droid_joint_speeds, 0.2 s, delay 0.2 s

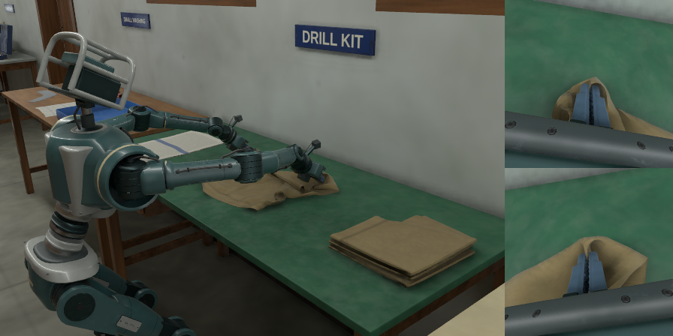R joints 90 27 -106 56 -107 32 -146, 760 -201 831, 75 14 -64, 18 -98 0, 4. L joints 91 26 -107 55 75 -31 33, 763 203 833, 75 -14 -64, -18 -98 1, 3. Torso joints 253. Base. Camera -439 -1436 1519, 55 76 -35, 80 -60 -4

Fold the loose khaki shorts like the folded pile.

[0.03, 0.00, 0.05, -0.03, 0.14, 0.06, -0.15, 0.98, 0.04, -0.01, 0.06, -0.05, 0.19, -0.14, -0.22, 1.00, 0.000, 0.000, 0.000, 0.00]
